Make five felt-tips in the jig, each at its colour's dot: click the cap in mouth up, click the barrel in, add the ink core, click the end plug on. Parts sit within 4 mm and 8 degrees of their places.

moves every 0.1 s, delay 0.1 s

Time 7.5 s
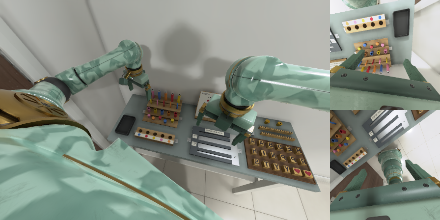C553 R546593294501600500581500441110e605528251 L474612360501600501419500559110e415570319

hold
B501495500
B502483502
L502499499 B504468503
B506456504
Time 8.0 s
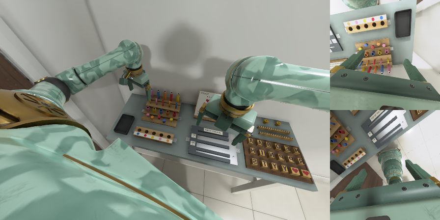C553 R546592294501600500581499441110e605528251 L474613360501600500419501559110e415570319

B507451504
B506451504
B505457504
B504469503
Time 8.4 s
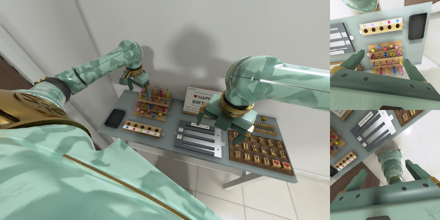C553 R546593294500600500581500441110e604528252 L474612360500600501419500559110e414570320

R497499500 B502484502
hold
hold
hold
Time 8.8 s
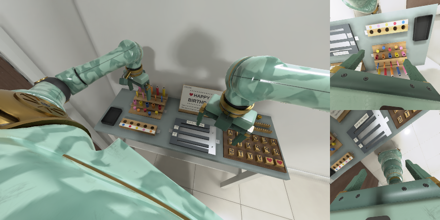C553 R546593294501600500581500441110e605528251 L474612360501600501419500559110e414570319

hold
hold
L500499499
hold
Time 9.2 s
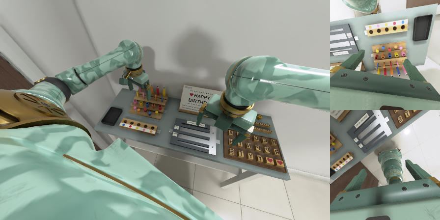C553 R546593294501600500581500441110e604528252 L474612360501600501419500559110e414570320

hold
hold
hold
hold
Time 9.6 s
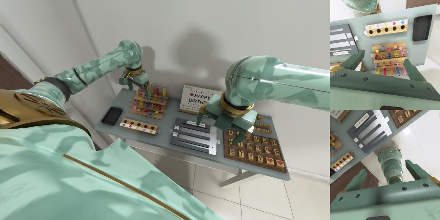C553 R546593294501600500581499441110e605528251 L474612360501600501419500559110e414570319

L500500500500502500500
L500501501500506500500
L500502501501510500500
L501503501501513499500
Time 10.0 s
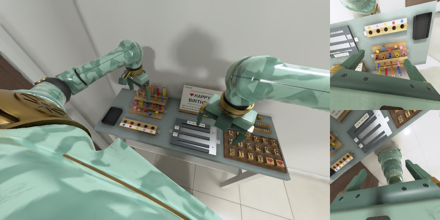C553 R546593294501600500581499441110e605528251 L474613360501600501424500565110e415571319

L501504502501516499500e500501499
L500505503501519500500e500501500
L500505503501522500500e501503499
L501506503502525499500e501505498
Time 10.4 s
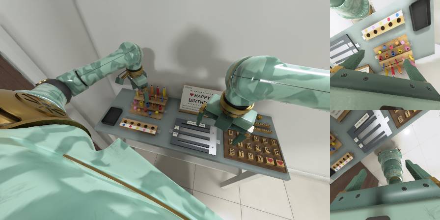C553 R546592294501600500581499441110e605528251 L474615362502600502446499584110e415572319

L501506504502527499500e501505497
L500507504503530500500e502505498
L500508505503532501500e501505497
L500509505503534501500e502506497
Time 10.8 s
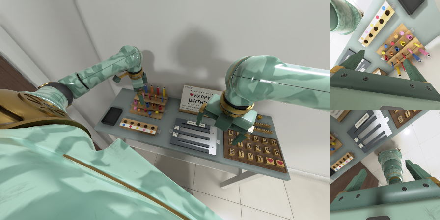C553 R546593294501600500581499441110e605528251 L474618363503600504482496598110e415573318

L500508505503535501500e501506497
L500509505503536501500e501506497
L499509505504536502500
L499509505504536502500
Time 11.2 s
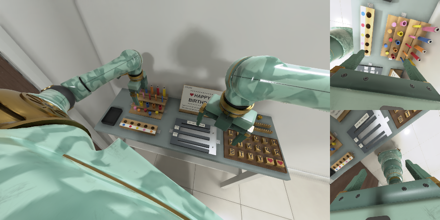C553 R546592294501600500581499441110e605528251 L474622366504600507535492593110e416576317

L499509504504536502500
L498509505504536503500
L498509505504536504500
L498509504504534503500
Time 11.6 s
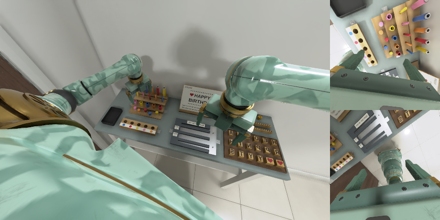C553 R546592294501600500581499441110e605528251 L473626368505599511579490561110e417579315

L498508503504532503500
L498508503504530504500e501506496
L498507504503528504500e502506496
L498506503503525504500e502505497
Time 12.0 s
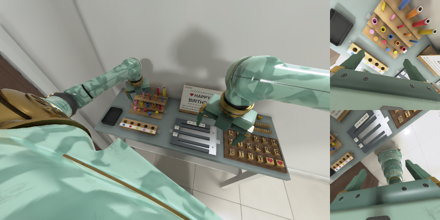C553 R546592294501600500581499441110e605528251 L473630370505599514598493517110e417581313

L498506502503522503500e500504497
L498505502502519503500e500503497
L498503502502516503500e501502498
L499502501502512502500
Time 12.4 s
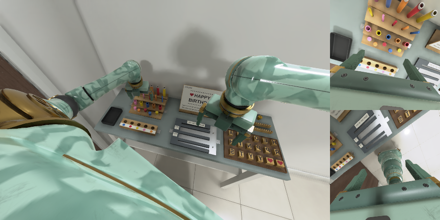C553 R546593294501600500581499441110e605528251 L472633371504599516598499482110e418583312

L499503500501508501500
L499501500500505501500
hold
hold
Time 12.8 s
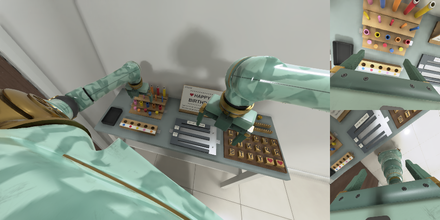C553 R546593294501600500581499441110e605528251 L471634372504599516596500474110e417583312

L500500500
hold
L499501501500500500460
L495505506501500500460
L489511513501500500460
L480520522500500499460
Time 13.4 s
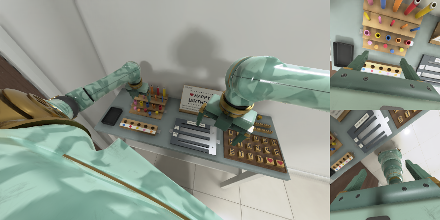C553 R546593294501600500581500441110e605528251 L470635373504598517597500474074e418583312

L474525530500500499465
L471528533
L473529530501500500500
L480527522
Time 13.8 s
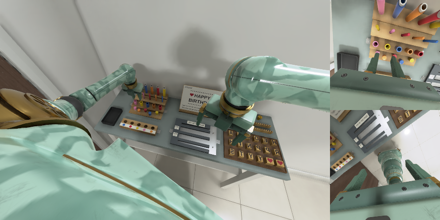C553 R546593294501600500581499441110e605528251 L459647386505599516596499474033e424585314

L488522514
L495512506
L499505501
hold
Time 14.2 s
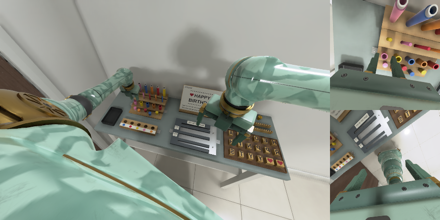C553 R546593294501600500581499441110e605528251 L454655391505598517596499474033e427586315

hold
hold
hold
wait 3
L499505499
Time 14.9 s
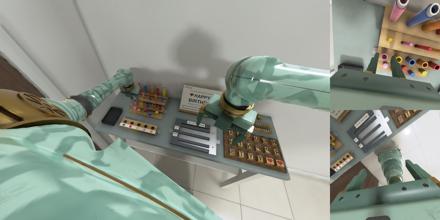C553 R546593294501600500581499441110e605528251 L454655391505598517596500474033e427586315

L499511499
L500513499
L500512499501500500500
L500508500
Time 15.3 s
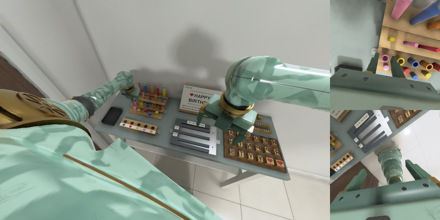C553 R546593294501600500581499441110e605528251 L454660391505598517596500474033e429587315

hold
hold
L500499499500500500467
hold
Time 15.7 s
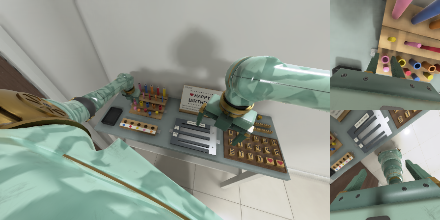C553 R546593294501600500581499441110e605528251 L454662391505598518596500474033e430588315

hold
L500499500
L500498500
L500492500
L500484499e494499498
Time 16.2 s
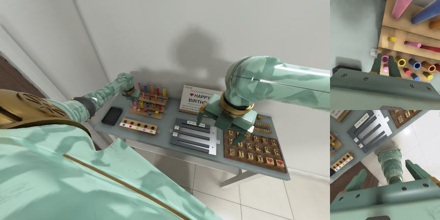C553 R546593294501600500581499441110e605528251 L454661391505598518596500474020e429588315

L502474495
L505469488
L511478475
L517491463
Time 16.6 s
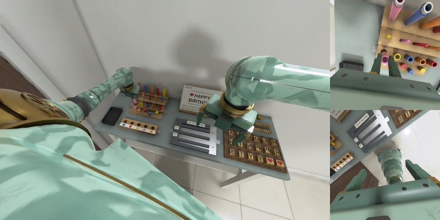C553 R546593294501600500581499441110e605528251 L455651389505598518597500474020e424586313

L521498454
L523500450e484505480
L524501448e488507480
L524501448e491507482
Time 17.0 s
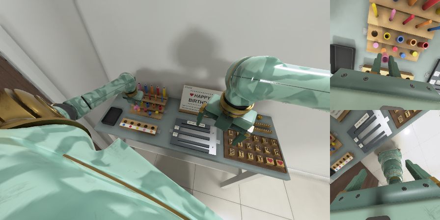C553 R546593294501600500581499441110e605528251 L463649371505598519596500474020e415587305

L523501451e494506484
L521502455e498508486
L516509465
L511515477
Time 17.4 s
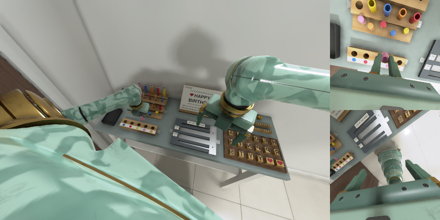C553 R546592294501600500581499441110e605528251 L474649348505598518596500474020e412591296

L506512489
L502506496
L500502499
hold
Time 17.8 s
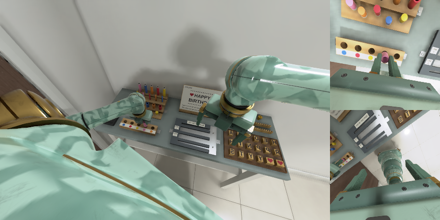C553 R546592294501600500581499441110e605528251 L476654344505598518597500474020e413593295

hold
hold
L500505500
L500512500
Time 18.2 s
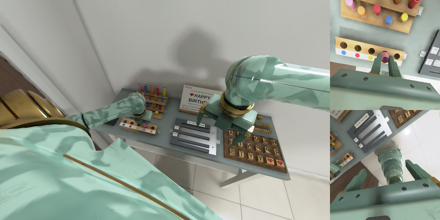C553 R546592294501600500581499441110e605528251 L476654344505598518597500474020e413593294

L500516499
L500516499
L500516500
L500515500
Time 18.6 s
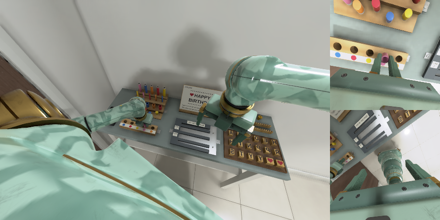C553 R546592294501600500581499441110e605528251 L476661344505598518597500474020e415595293

L500512499
hold
hold
hold
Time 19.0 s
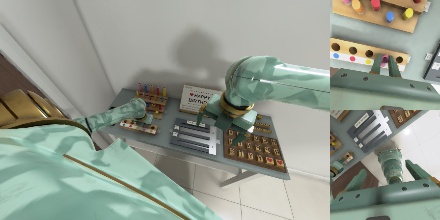C553 R546592294501600500581500441110e605528252 L476662345505598519597500474020e415596294

L499507498
L499504499
L500500499e502502498
L500497499
